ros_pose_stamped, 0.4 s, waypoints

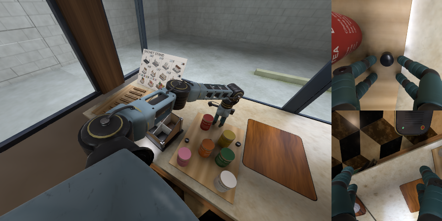R 342 -329 333, 0 0 -100, 0 100 0, 112, tips 19 -66 131, 19 66 131, -19 66 131, -19 -66 131. L 616 240 26, 0 0 -100, 90 43 0, 35, tips 19 26 131, 19 -25 131, -19 -25 131, -19 25 131. Base. Head 55 45. Camera 100 66 563, 40 58 -71, 82 -57 0
right_pose: {position: {x: 0.3425, y: -0.3291, z: 0.3335}, orientation: {x: 0.000, y: -1.000, z: -0.001, w: 0.001}}
right_gripper: {position: 0.1117}
right_thumb: {thumb_x: 0.0186, thumb_y: -0.0659, thumb_z: 0.1312}
right_index: {index_x: 0.0186, index_y: 0.0657, index_z: 0.1312}
right_middle: {middle_x: -0.0186, middle_y: 0.0657, middle_z: 0.1312}
right_ring: {ring_x: -0.0186, ring_y: -0.0657, ring_z: 0.1312}
left_pose: {position: {x: 0.6156, y: 0.2400, z: 0.0263}, orientation: {x: -0.535, y: -0.845, z: -0.001, w: 0.002}}
left_gripper: {position: 0.0349}
left_thumb: {thumb_x: 0.0187, thumb_y: 0.0258, thumb_z: 0.1310}
left_index: {index_x: 0.0186, index_y: -0.0253, index_z: 0.1311}
left_middle: {middle_x: -0.0186, middle_y: -0.0255, middle_z: 0.1314}
left_ring: {ring_x: -0.0186, ring_y: 0.0253, ring_z: 0.1311}
base: {forward: 0.0000, left: 0.0000, turn_left: 0.000}
head: {pan: 0.961, tilt: 0.786}

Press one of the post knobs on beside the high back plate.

right_pose: {position: {x: 0.3425, y: -0.3290, z: 0.3335}, orientation: {x: 0.000, y: -1.000, z: 0.000, w: 0.001}}
left_pose: {position: {x: 0.6153, y: 0.2407, z: 0.0258}, orientation: {x: -0.535, y: -0.845, z: -0.001, w: 0.001}}
left_gripper: {position: 0.0170}
left_thumb: {thumb_x: 0.0187, thumb_y: 0.0183, thumb_z: 0.1310}
left_index: {index_x: 0.0186, index_y: -0.0173, index_z: 0.1306}
left_middle: {middle_x: -0.0186, middle_y: -0.0165, middle_z: 0.1309}
left_ring: {ring_x: -0.0186, ring_y: 0.0173, ring_z: 0.1306}
base: {forward: 0.0000, left: 0.0001, turn_left: 0.000}
